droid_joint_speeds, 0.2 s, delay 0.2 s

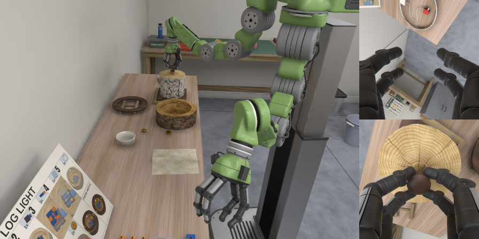R joints 50 29 32 54 116 152 43, 424 -613 204, 0 0 -100, 92 39 0, 11, tips 20 -12 145, 18 14 145, -18 12 145, -18 -12 145. L joints 53 -5 46 88 143 114 105, 406 618 253, 36 47 -81, -87 -14 -47, 51, tips 18 33 147, 18 -33 147, -18 -33 147, -18 33 147. Torso joints 826. Base. Camera 549 1101 779, -9 -87 -48, -100 9 3

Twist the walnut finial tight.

[0.00, 0.06, -0.23, 0.19, -0.06, 0.07, 1.89, 1.00, 0.000, 0.000, 0.000, 0.000, 0.000, 0.000, 0.000, 0.000, 0.000, 0.000, 0.000, 0.000, 0.00, -0.01, -0.04, 0.00, 0.03, -0.06, 0.03, 0.60, 0.000, 0.000, 0.000, 0.000, 0.000, 0.000, 0.000, 0.000, 0.000, 0.000, 0.000, 0.000, 0.016, 0.000, 0.000, 0.00]
